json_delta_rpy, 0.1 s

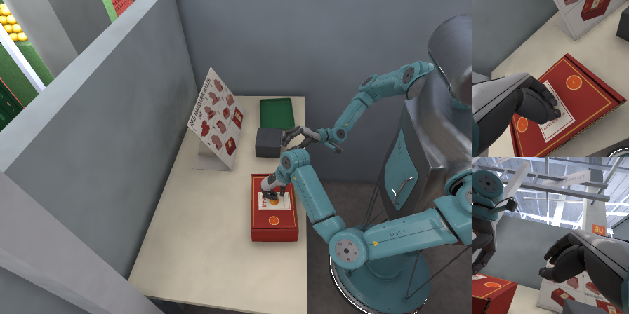R 491 -147 153, 77 54 -34, 48 -14 87, 19, tips 15 30 125, 21 63 125, 4 64 125. L 519 39 93, -26 -8 -96, -96 -10 27, 7, tips 15 -33 125, 21 -55 123, 4 -56 123. Base. Camera 498 624 952, 17 -65 -74, -98 -15 -10

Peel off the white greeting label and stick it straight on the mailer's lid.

{"right": {"grip": 0.19}, "left": {"position": {"x": 8.9, "y": 0.7, "z": -0.2}, "grip": 0.16, "index": {"index_x": -0.1, "index_y": -0.9, "index_z": 0.0}, "middle": {"middle_x": 0.1, "middle_y": -1.1, "middle_z": 0.8}}}
